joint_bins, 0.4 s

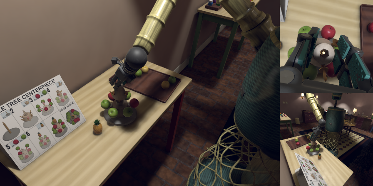R joints 130 8 44 106 93 62 120, 764 4 211, 44 -29 -85, -54 -84 1, 37. Torso joints 633. Camera 514 808 866, 13 -75 -65, -98 -20 3

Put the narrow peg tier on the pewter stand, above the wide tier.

119 124 123 128 118 123 139 67 128
